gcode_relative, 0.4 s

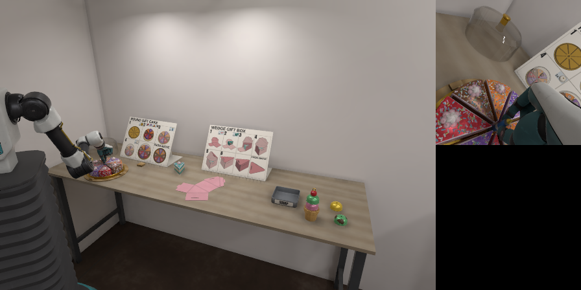R 489 -381 83, 4 -2 -100, 93 -37 4, 0, tips 16 35 124, 17 56 126, 6 45 63, -10 43 56, -22 42 51. Base. Camera -1241 -448 789, 86 -35 -36, -38 -92 -1

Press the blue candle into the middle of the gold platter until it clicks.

G91 G1 X0.6 Y0.1 Z-5.8 A0.0 B0.0 C0.0 S0.0
